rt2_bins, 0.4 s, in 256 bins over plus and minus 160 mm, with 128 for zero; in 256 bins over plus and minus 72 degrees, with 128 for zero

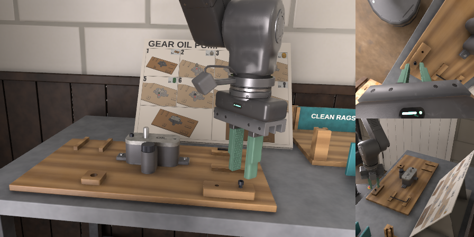R 494 -166 68, 0 0 -100, 61 79 0, 25. Camera 33 -207 272, 91 31 -27, 33 -94 3

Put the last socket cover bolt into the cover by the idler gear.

0 129 129 115 128 128 128 196
